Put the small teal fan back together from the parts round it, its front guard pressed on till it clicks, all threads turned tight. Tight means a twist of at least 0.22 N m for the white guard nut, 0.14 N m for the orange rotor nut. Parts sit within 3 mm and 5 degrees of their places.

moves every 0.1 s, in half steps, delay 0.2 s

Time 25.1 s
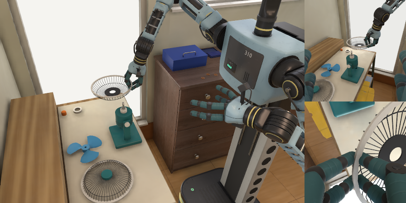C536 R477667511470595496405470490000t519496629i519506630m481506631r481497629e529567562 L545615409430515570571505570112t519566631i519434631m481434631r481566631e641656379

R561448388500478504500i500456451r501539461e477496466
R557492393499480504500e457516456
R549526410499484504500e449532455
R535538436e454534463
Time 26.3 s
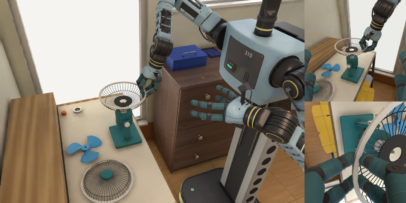C536 R493657480468594490410466472000t519496629i519506630m481506631r481497629e521569552 L545615408430515570571504570112t519566631i519434631m481434631r481566631e641656379

R502532501
R502540501
R502544501
R502542501
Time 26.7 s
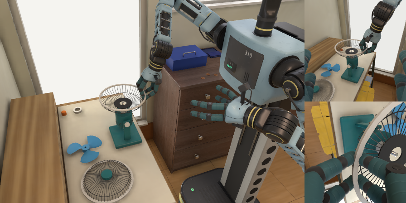C536 R493661480467594489410466472000t519496629i519505630m481506630r481497629e521570551 L545615408430515570571505570112t519566631i519434631m481434631r481566631e641656379

R502536501
R502528501
R502522501
R502518501
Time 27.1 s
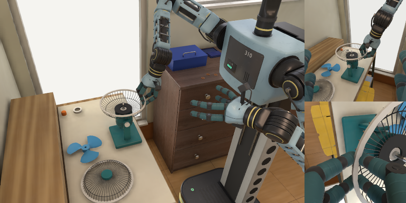C536 R493668480467594489410466472000t519496629i519505630m481506630r481497629e518572548 L545615408430515570571504570112t519566631i519434631m481434631r481566631e641656379

R502512501t498530477i501456450m501455451r501539463
hold
hold
hold
